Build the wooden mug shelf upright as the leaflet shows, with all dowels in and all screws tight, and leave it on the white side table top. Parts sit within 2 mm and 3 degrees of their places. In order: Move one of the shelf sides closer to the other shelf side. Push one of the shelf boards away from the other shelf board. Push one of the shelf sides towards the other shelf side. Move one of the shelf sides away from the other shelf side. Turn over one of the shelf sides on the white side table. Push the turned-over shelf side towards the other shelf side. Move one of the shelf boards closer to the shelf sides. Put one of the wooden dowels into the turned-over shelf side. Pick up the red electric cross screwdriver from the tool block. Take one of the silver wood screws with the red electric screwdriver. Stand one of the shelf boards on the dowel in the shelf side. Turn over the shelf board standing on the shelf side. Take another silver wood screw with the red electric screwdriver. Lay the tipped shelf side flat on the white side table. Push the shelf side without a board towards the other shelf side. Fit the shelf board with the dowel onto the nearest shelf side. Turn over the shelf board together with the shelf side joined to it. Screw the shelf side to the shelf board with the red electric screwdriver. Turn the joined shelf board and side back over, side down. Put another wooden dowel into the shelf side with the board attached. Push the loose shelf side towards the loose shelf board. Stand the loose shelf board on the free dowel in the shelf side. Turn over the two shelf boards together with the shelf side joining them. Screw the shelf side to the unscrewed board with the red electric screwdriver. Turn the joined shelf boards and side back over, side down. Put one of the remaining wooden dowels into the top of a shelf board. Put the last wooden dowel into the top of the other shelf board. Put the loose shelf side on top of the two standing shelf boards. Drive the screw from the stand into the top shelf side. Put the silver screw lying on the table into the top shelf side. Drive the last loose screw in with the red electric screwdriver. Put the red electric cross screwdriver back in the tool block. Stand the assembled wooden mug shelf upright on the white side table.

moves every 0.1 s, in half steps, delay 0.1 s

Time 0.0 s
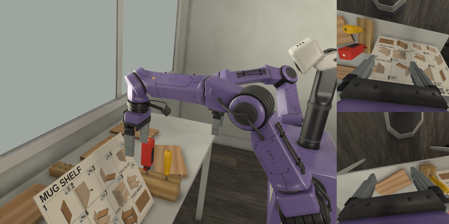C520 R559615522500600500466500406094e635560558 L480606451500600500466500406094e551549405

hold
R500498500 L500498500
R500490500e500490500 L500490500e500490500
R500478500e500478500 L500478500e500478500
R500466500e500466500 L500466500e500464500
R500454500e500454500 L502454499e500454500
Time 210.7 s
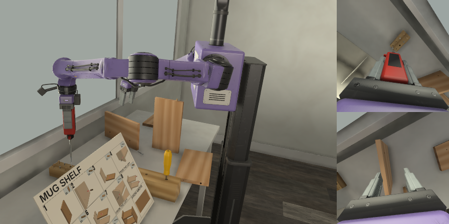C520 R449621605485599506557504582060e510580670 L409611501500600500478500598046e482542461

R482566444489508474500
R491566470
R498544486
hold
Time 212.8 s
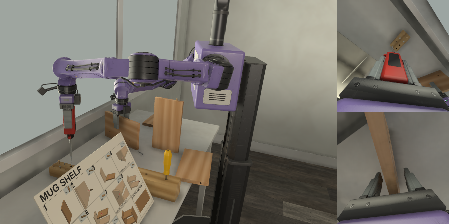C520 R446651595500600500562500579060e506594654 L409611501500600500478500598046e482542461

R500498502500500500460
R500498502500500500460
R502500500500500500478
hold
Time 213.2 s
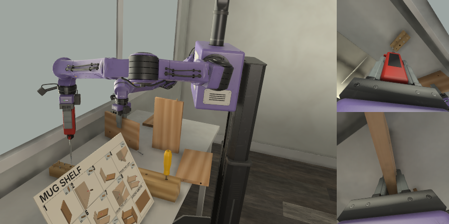C520 R446650595500600500562500579022e506594655 L409611501500600500478500598046e482542461

hold
hold
hold
hold
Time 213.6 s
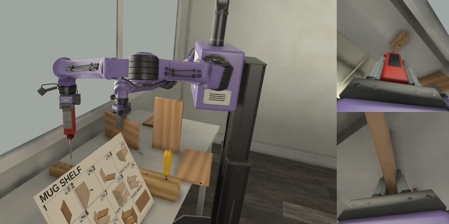C520 R446650595500600500561500579022e506594655 L409611501500600500478500598046e482542461

hold
R500454496500498502500 L500486500
R498410490500494504500 L502476500
R489370474502484510500 L502466500
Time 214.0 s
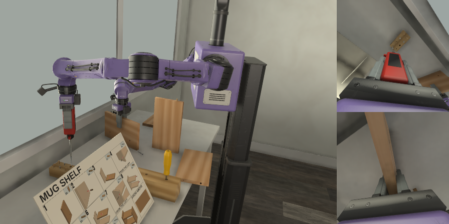C520 R447650595500600500561500579022e506594655 L409611501500600500478500598046e482542461

R487358458504474516500 L504464500
R484358444507466522500e446440484 L502464500
R482362436509462524500 L502464500
R484366434511460526500 L502464500
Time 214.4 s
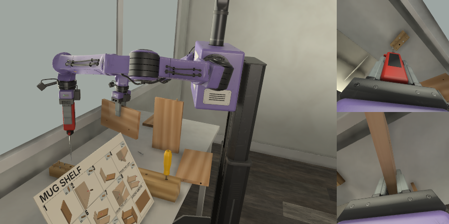C520 R444629590493600502552502586022e499585655 L409606501500600500478500598046e482540461

R490370438513460526500 L502464500
R498374444517460526500 L502462500
R507378450519460527500 L502462500
R513384456521462527500 L502462500
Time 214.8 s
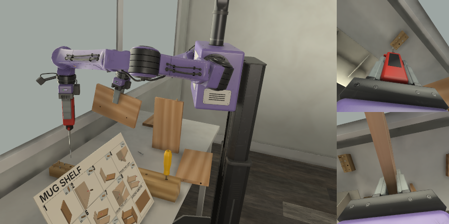C520 R442609580478597506531501595022e490573651 L409601501500600500478500598046e483537461

R517388463523464525500 L502462500
R521394469527466525500 L502462500
R523400475529468525500 L502464500
R528406483533470525500 L502462500
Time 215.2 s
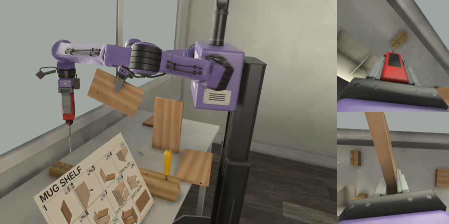C520 R444591574463592512511492599022e484559647 L409595500500600500478500598046e483534461

R530410489535472525500e491402476 L502462500
R530414497537476525500 L502462502
R532418501537478525500 L502462502
R530422509539482525500 L502464502
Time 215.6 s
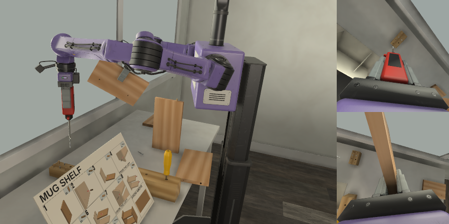C520 R448577571448583521497474596022e482543643 L409590500500600500478500598046e484532462

R532426513541482525500 L502464500
R531428517541484525500e531386477 L502464500
R531432517541486523500e537390477 L502464500
R522450515529492517500e530420483 L502474500
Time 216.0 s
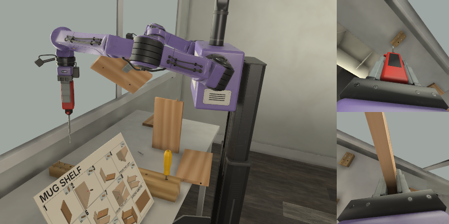C520 R453565573435569532492452588022e485526639 L409584501500600500478500598046e484529463

R514470510e520454489
L502492500
R502496502502500502500
R500496500
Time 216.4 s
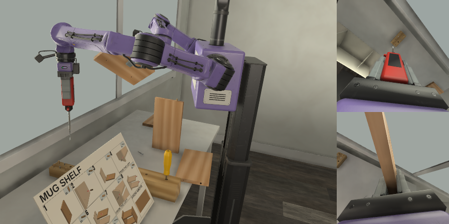C520 R456559575429560537493442581022e488516637 L409582500500600500478500598046e484528463

hold
B498500498
B491500491
B480500481
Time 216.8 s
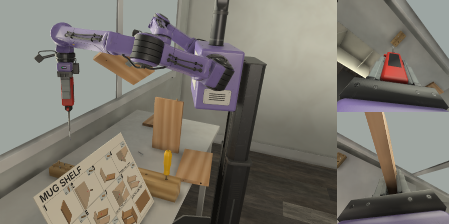C520 R455559575429560537493441581022e489515637 L409582501500600500478500598046e484528463

B469501470
R514494505500500504500 L512490505 B459502460
L513488507 B451502452
B444503448
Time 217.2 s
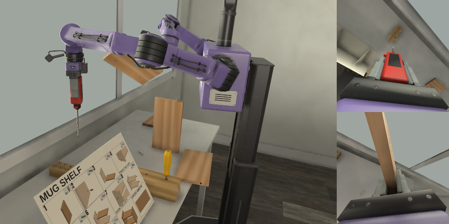C520 R468559582432560543499441581022e507516642 L416582512501600500486500599046e489528469

L504494501 B438503442
R504496497 B433504438
B431504436
B430504435
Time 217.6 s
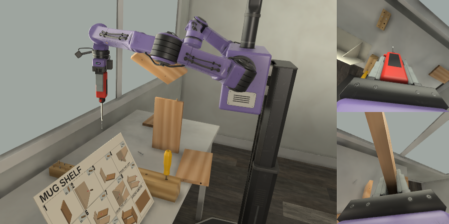C520 R500559596440560553513441580022e548516648 L437582535500600500502500600046e501528480

B431504437
B434504439
B439504443
L496500497 B444503450
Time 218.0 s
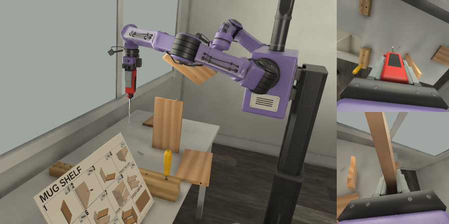C520 R538559604451559564528441576022e594516646 L465581556500600500521500598046e517528490

B452502457
B461502465
R496498498 L496500498 B470501472
B480501484
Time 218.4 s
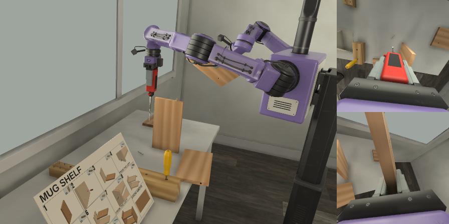C520 R566559605460559570538441572022e627516640 L487581567500600500534500594046e529528495

R494500499 L495500496 B491501494
hold
hold
R497498500 L498500501
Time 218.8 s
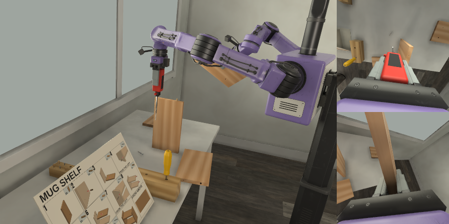C520 R572559604462559571540441570022e634515637 L492581568500600500537500593046e532528495

hold
L507494500
hold
hold
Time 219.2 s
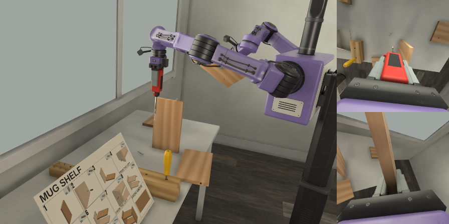C520 R571559604462559571540441571022e634515637 L491581569500600500537500593046e532528495

hold
hold
hold
hold
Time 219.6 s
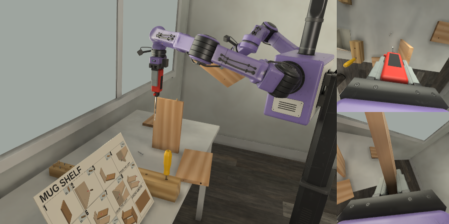C520 R571559604462559571540441570022e634515637 L491582569500600500537500593046e532528495

R494534522508486504500 B500500500
R483572545513472508500
R474606563517460507500
R474616570519456509500
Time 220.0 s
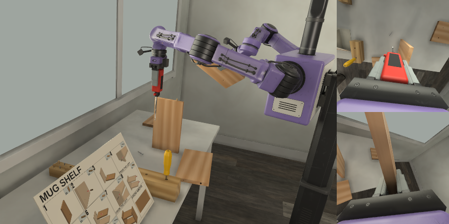C520 R570563606457556570537440571022e635519640 L491581568500600500537500593046e532528495

R478620568519454509500
R482622560521454509500
R487624547525456507500e564592547
R491628536529458506500e551586532
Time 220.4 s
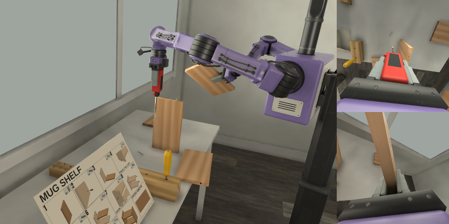C520 R565582618437547562522434572022e644535651 L491582569500600500537500593046e532528495

R499632523532462504500
R507634513535464504500
R513634498538468502500
R519634486541470502500e471570487
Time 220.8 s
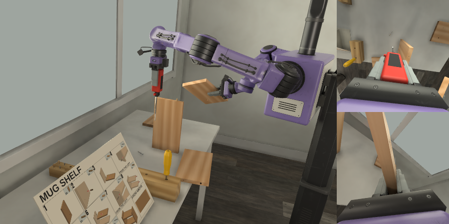C520 R563603623423534554509423563022e650548655 L491582569500600500537500593046e532528495

R524632475544472503500
R527632468544474503500
R529630462545478504500
R531628458547480503500
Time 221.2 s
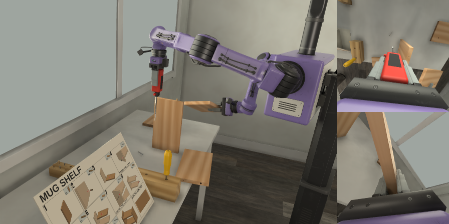C520 R566625621414521547502410544022e644560652 L491581569500600500537500593046e532528495

R533628454547480503500
R533626454547480503500e476612436
R532622455542480504500
R528616460537484503500
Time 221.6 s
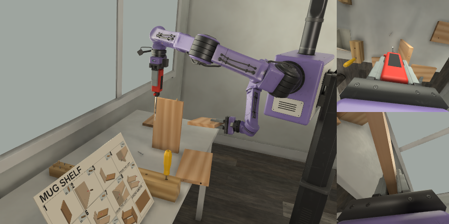C520 R571646614409508541500402519022e636576643 L491582569500600500537500593046e532528495

R521602470528488502500
R516590481518492502500
R509572491
R506556495
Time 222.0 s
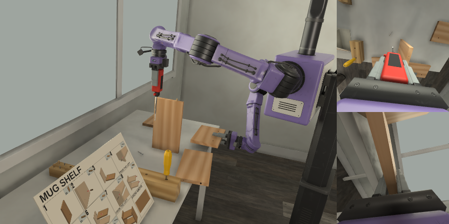C520 R574664609406500534500400501022e636592632 L491581569500600500537500593046e532528496

R503534498
R502516499
hold
hold
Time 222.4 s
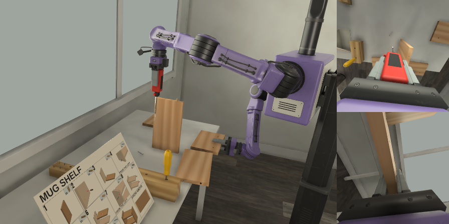C520 R575672609406500533500400500022e637597627 L491582569500600500537500593046e532528496

hold
R502500499500500500528
hold
hold
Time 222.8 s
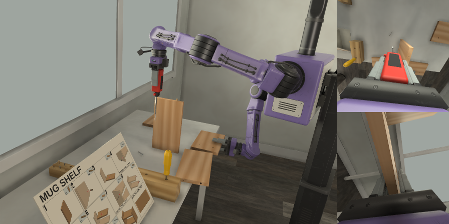C520 R575672609406500533500400500046e637597627 L491581569500600500537500593046e532528496

hold
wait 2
R530498491500500500534
R559498479
R585500471
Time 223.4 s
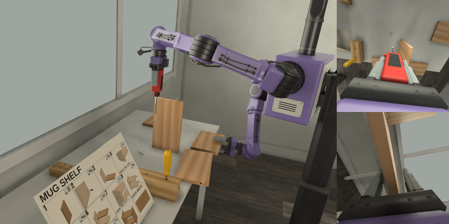C520 R577672608406500533500400500071e637597627 L491582569500600500537500593046e532528495

R589496470499500498500
R570478477495500489500
R542458487491502477500e509454553
R512440496489500468500
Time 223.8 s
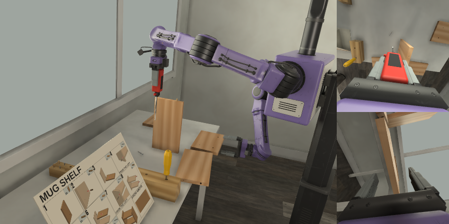C520 R590670604406504533497400502084e641598629 L491581569500600500537500593046e532528496

R494436502488500467500
R479448508490500473500
R467468512
R457484516497500492500
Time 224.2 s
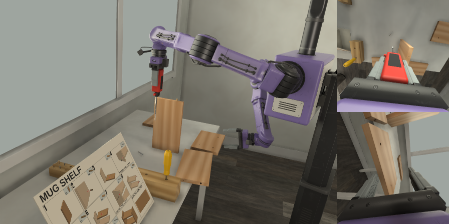C520 R589661604408522533479402508084e639586639 L491582569500600500537500593046e532528496

R450494519
R439498522
R430498526
R422498529
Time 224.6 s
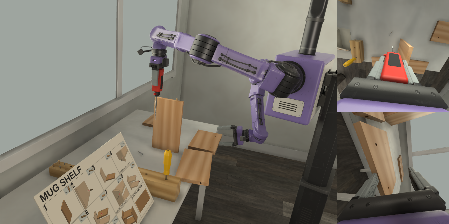C520 R580660607409524533477403509084e637581640 L491581569500600500537500593046e532528496

R420500529
R416498531
R420500529
R418500530
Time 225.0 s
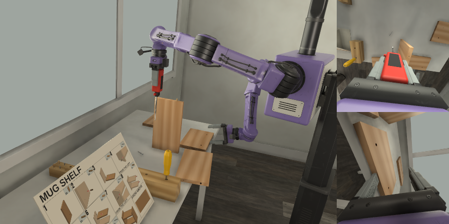C520 R568660612409524533477403509084e633578639 L491581569500600500537500593046e532528495

R418498530
R419498531
R420498529e487500489
R424500528
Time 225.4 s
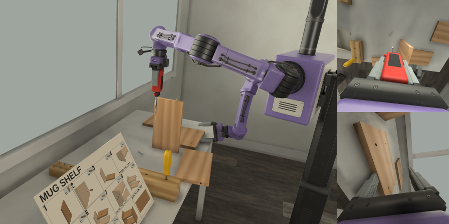C520 R555660616409524533478403508084e630577638 L491581569500600500537500593046e532528495

R428500527
R438500523
R448500518
R468500513
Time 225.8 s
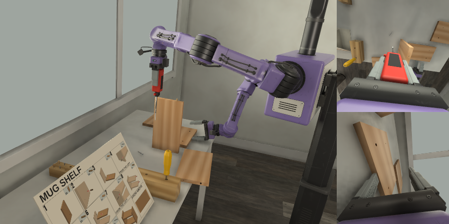C520 R543660620409524533477403509084e628577635 L491581569500600500537500593046e532528495

R483500507
hold
hold
hold
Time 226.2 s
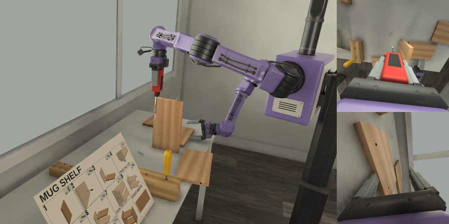C520 R540660622409524533477403509084e627577634 L491581569500600500537500593046e532528495

R517462490498500501466 L501482457
R532430479496500501500 L502466414
R529424464481500501500 L504450379
R511446450467502502500 L507444364
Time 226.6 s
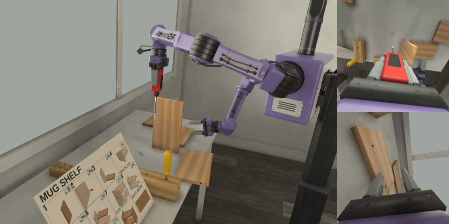C520 R543654620409525532477403510050e627574637 L491579562499600500537500593046e532527490

R492478444455502503500 L508444361
R480500445451502504500 L505446363
R476514446450502502500 L504448366
R474516447450502502500 L504446366
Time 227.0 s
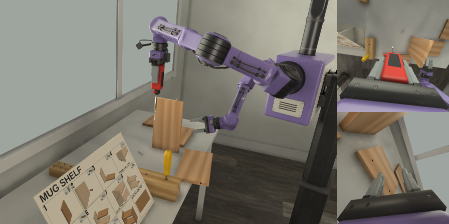C520 R542650612409530527479408533050e629570639 L492570540499600501537500593046e535524471

R475514444448502503500 L508446364
R476512443449504505500 L506444362
R478510442447504506500 L506446362
R481508442449506508500 L505448370
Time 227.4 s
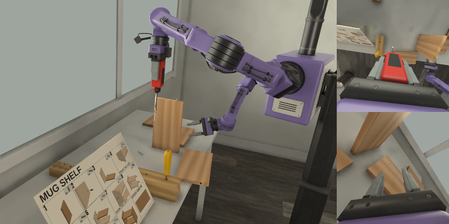C520 R538653603408535519481421558050e628574637 L492562518499600501537500593046e541525454

R482502444451506511500 L505464408
R486498443451508514500e507540483 L504478450
R490492445453510517500e509542481
R493488446454512518500
